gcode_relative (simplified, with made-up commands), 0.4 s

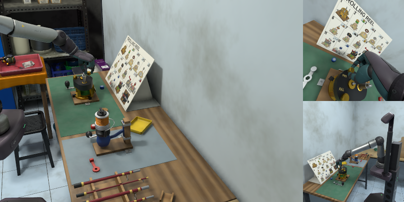R 395 463 139, 8 1 -100, 98 16 9, 7, tips 16 31 124, 15 61 125, 7 45 63, -10 43 56, -22 42 50. Base. Camera 639 -1053 794, 5 88 -48, 100 -5 3

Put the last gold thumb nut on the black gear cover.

G91 G1 X0.1 Y-0.3 Z-7.7 A0.0 B0.0 C0.0 S0.0
M100 (thumb) -1.6 -0.1 0.1
